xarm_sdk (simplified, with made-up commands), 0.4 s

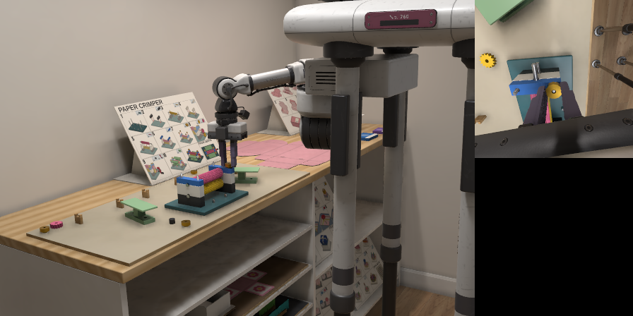R 592 -72 979, 0 0 -100, -99 -15 0, 22. Base. Camera -369 1233 1381, 56 -79 -23, -82 -57 -4
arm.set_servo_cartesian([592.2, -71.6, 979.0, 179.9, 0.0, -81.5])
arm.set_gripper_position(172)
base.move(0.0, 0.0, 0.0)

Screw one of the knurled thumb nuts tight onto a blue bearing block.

arm.set_servo_cartesian([592.1, -71.6, 979.2, 179.9, 0.0, -109.7])
arm.set_gripper_position(288)
base.move(-0.1, 0.0, 0.0)
